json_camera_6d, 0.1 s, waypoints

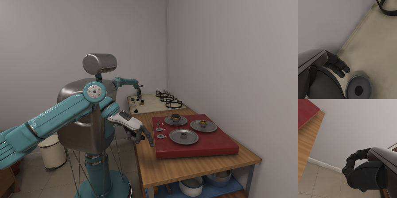R -54 165 490, 5 96 29, 97 2 -24, 0, tips 32 78 95, 29 110 121, 5 40 64. L -129 -50 1823, 5 96 29, -15 29 -94, 72, tips 15 -3 124, 21 -90 125, 4 -90 125. Base. Camera 529, -5 -96 -29
{"right": {"position": [-0.054, 0.165, 0.490], "rotation": [0.230, -0.292, 0.928, 0.972, 0.016, -0.236], "gripper": 0.000, "thumb": [0.032, 0.078, 0.095], "index": [0.029, 0.110, 0.121], "middle": [0.005, 0.040, 0.064]}, "left": {"position": [-0.129, -0.050, 1.823], "rotation": [0.987, -0.008, -0.158, -0.148, 0.294, -0.944], "gripper": 0.072, "thumb": [0.015, -0.003, 0.124], "index": [0.021, -0.090, 0.125], "middle": [0.004, -0.090, 0.125]}, "base": [0.000, 0.000, 0.000]}

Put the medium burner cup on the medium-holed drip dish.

{"right": {"position": [-0.054, 0.165, 0.490], "rotation": [0.229, -0.289, 0.930, 0.972, 0.018, -0.234], "gripper": 0.000, "thumb": [0.032, 0.078, 0.095], "index": [0.029, 0.110, 0.121], "middle": [0.005, 0.040, 0.064]}, "left": {"position": [-0.127, -0.028, 1.830], "rotation": [0.987, 0.004, -0.162, -0.156, 0.292, -0.943], "gripper": 0.072, "thumb": [0.015, -0.003, 0.124], "index": [0.021, -0.090, 0.125], "middle": [0.004, -0.090, 0.125]}, "base": [0.000, 0.000, 0.000]}
